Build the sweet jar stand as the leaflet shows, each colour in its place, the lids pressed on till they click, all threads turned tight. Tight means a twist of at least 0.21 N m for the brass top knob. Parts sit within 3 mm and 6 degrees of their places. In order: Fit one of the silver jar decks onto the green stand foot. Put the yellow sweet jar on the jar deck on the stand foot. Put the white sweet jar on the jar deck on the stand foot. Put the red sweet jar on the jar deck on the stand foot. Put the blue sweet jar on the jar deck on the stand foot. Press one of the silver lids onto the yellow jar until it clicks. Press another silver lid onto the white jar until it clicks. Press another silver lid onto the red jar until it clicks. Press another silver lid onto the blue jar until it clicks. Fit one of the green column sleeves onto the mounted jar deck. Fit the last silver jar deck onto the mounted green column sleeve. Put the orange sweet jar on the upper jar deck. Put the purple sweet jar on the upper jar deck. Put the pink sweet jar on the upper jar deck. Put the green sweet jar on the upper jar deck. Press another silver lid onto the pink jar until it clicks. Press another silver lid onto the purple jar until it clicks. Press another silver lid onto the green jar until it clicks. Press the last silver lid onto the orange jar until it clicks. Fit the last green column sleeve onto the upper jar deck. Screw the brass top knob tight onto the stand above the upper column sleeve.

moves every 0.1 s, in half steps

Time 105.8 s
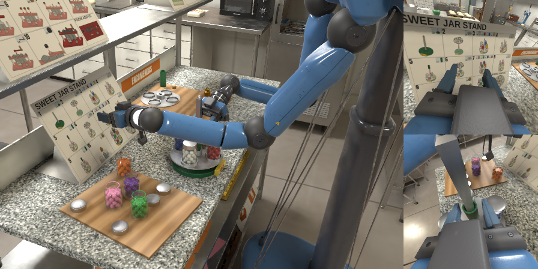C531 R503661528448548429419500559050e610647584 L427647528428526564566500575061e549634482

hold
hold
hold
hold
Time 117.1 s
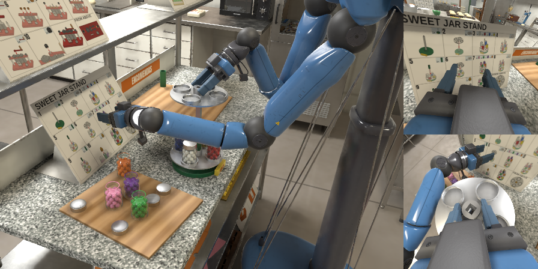C531 R502623529431567472462500593047e587644571 L427647528428526564566500575061e549634482

R502506500
R502508500
R502508500
R502508500
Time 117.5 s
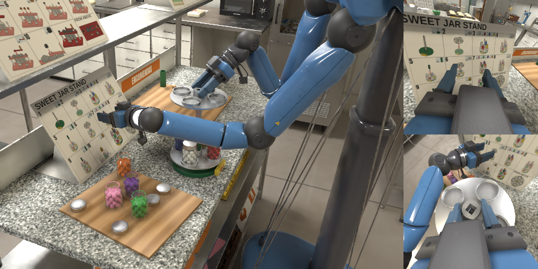C531 R502625529431567472462500593047e588645572 L427647528428526564566500575061e549634482

R502508500
R502508502
hold
R500502500
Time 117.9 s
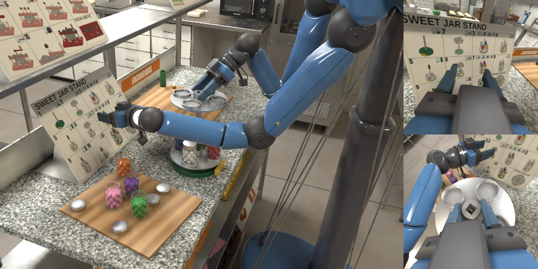C531 R502627529431567472462500593047e590645573 L427647528427526564566500575061e549634482

hold
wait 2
R500496500500500502500
R500498500
R500512502
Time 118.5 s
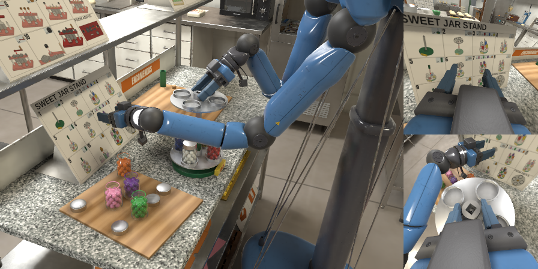C531 R502627529431567472462500593047e590645573 L427647528427526564566500575061e549634482

R500528502
R500544500
R500558502
R500564502
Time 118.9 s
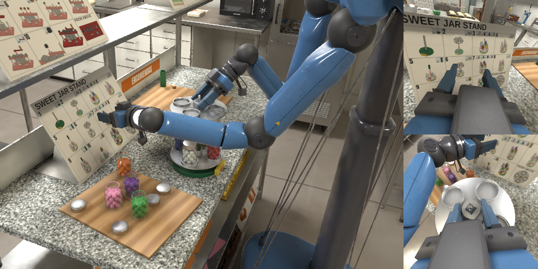C531 R502637529431567472462500593047e597647577 L427647528427526564566500575061e549634482

R500562502
R500554500
R500544500
R500532502
